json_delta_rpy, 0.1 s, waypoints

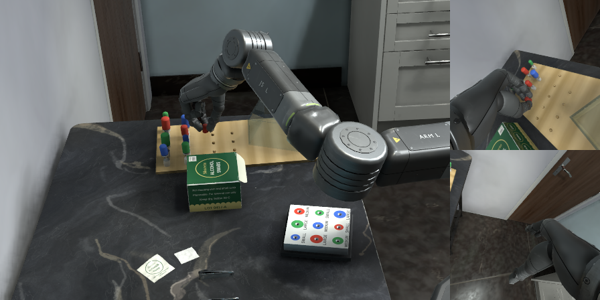R 565 -148 236, 0 0 -100, 100 0 0, 96, tips 15 -12 123, 21 106 124, 4 106 125, -13 107 122, -28 104 102. L 698 304 77, 4 0 -100, -100 1 -4, 3, tips 15 -36 124, 24 -53 125, 7 -56 125, -9 -40 59, -21 -39 53. Camera 63 1330 796, 42 -73 -55, -88 -47 -5

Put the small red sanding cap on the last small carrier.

{"right": {"position": {"x": -0.6, "y": -0.2, "z": 0.2}, "rotation": {"roll": 0.1, "pitch": 0.0, "yaw": 0.0}}, "left": {"position": {"x": 69.1, "y": 10.2, "z": 0.4}, "rotation": {"roll": 0.2, "pitch": -0.4, "yaw": -0.5}, "grip": 0.00, "thumb": {"thumb_x": 1.0, "thumb_y": -11.1, "thumb_z": -3.0}, "index": {"index_x": -2.0, "index_y": 4.9, "index_z": -1.0}, "middle": {"middle_x": -1.0, "middle_y": 5.0, "middle_z": -2.0}, "ring": {"ring_x": -0.1, "ring_y": -0.8, "ring_z": -1.4}, "little": {"little_x": 0.3, "little_y": -0.6, "little_z": -0.8}}}
